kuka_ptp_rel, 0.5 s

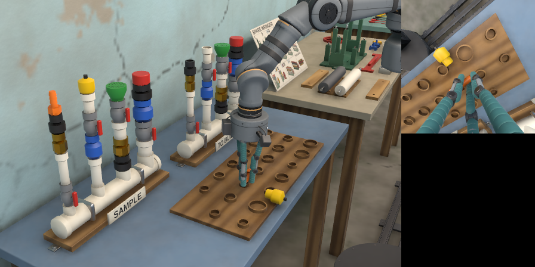R joints -72 21 83 58 -12 45 33, 403 510 836, 1 0 -100, -11 99 0, 20. Torso joints 914. Base. Camera -55 1526 1504, 46 -78 -43, -86 -51 0

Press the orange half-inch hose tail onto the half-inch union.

PTP_REL {A1 -0.24, A2 0.28, A3 -1.19, A4 1.09, A5 -0.06, A6 0.10, A7 -0.04}
GRIP(0.4)
